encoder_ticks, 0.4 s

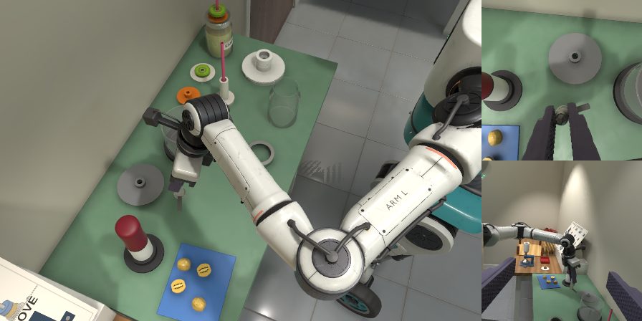R joints 49 35 1 114 -59 84 -20, 373 -109 473, 0 99 -12, 100 0 -1, 128. L joints 56 78 -55 103 -111 81 53, 478 484 118, 28 16 -95, 49 -87 -1, 18. Torso joints 382. Base. Camera 125 742 897, 30 -42 -86, -82 -58 0
2604,2449,2061,3344,1375,3006,1822,128,2686,2936,1417,3222,782,2975,2648,18,382,0,0,2048

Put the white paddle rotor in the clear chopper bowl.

2607,2449,2060,3342,1375,3006,1823,128,2836,2822,1416,3190,792,3130,2637,0,381,0,0,2048
